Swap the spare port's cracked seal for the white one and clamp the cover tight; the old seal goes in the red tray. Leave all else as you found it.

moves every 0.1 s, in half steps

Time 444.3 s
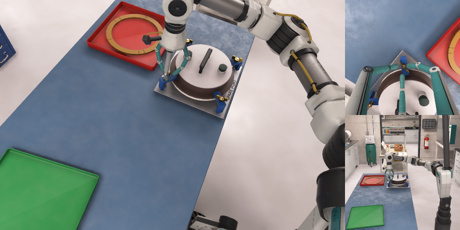C558 R513673397501600500522500597029t500479700i518510700m481510700e599624400

hold
hold
hold
hold
R499502503500542500500
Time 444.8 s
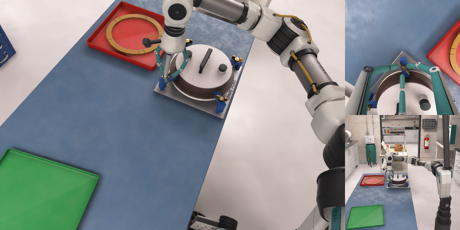C558 R513675397500600500522500597029t500479700i518510700m481510700e600624400

R499506507500584500500
R503508503500620500500
R509506496500634500500
R508502490500638500500
R505502487500640500500
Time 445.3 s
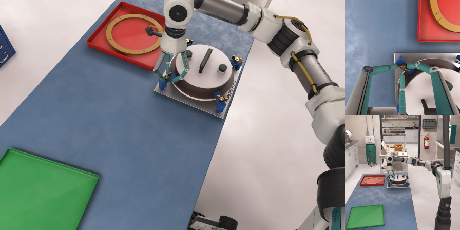C558 R514677397500600499585500553029t500478700i518510700m481510700e600626400

R500498485502640499500
R497498488502636499500t500501499
R494498492502620499500i498501499
R496498495500600500500t500502499i496502499
R497498497500584500500i494502499
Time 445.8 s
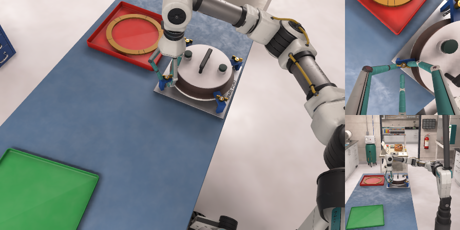C558 R512677395500600500597500475033t500479699i525508700m481510700e599627399

R498498501500576500500m503499499
R499498503500572500500t500505498i487499497m508496497
R499498503499570498500t500509497i481497495m513493496
R502498504499558498500t500510497i478496494m512493496
R506498504499546498500i478496495
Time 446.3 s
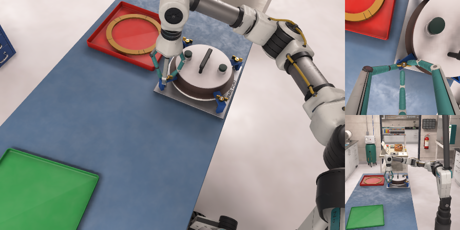C558 R511677395500600499579500439024t500480699i527506700m494503696e597628399

R508496503502534499500t500507498i480498496m501500500
R510496502502530499500t500506499i482500497m495503502
R511498504502528499500t500504499i483502497m493504502
R511498504502528499500t500503500i484503498m493504502
R511498506501528497500t500502500i485504498m494503502
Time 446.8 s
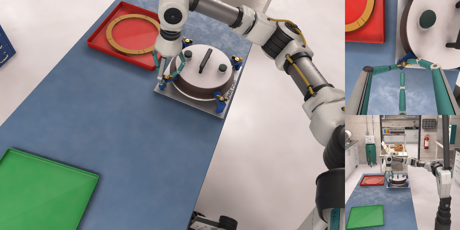C558 R510677395499600500565500424029t500481699i531504700m489507697e597628399

R511498506501528497500t500501500m496503502
R504496498500500500500i485505498m497502501
hold
hold
hold
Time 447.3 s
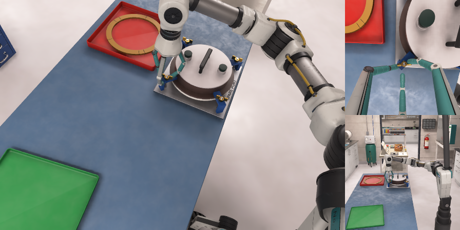C558 R510677395499600500564500423032t500481699i531505700m485509699e597628399

hold
R513496501502458499500i488499498
R523494503501420497500t500497500i491501499m497502500
R523484503501406497500t500488500i499506499m489506500
R519472503501422497500t500481500i508511499m482510500
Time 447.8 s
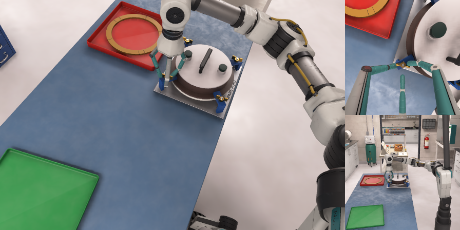C558 R512676395500600500587500451041t500473699i527509699m478513699e598628399

R510464502500450500500t500482500i510514500m483509501
R506458499t500488500
R506438493t500496500e499468503
R511414486m499501500e502450504
R533396466t500501500e520430506
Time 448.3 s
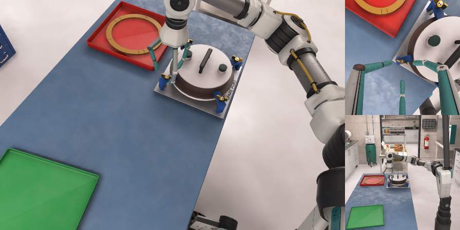C558 R514665395500600500594500465070t500458699i535520700m464520700e598623399

R558392443e540426506
R581398422e557434505
R591408411
R586424418
R570442431
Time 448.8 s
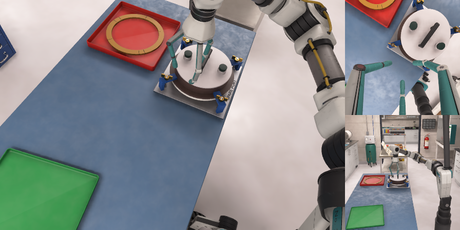C558 R528647381499600500594501466070t500459699i535521700m464521700e607611400

R544464456499500498500
hold
R508492490
hold
hold
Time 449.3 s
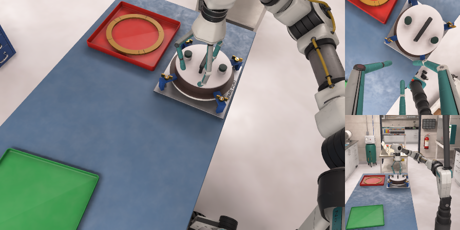C558 R532644378500600500594500465070t500459699i535521700m464521700e609610400

hold
hold
hold
hold
hold
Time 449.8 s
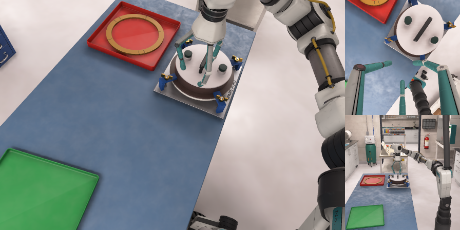C558 R532644377500600500594500465070t500459699i535521700m464521700e609610400

done
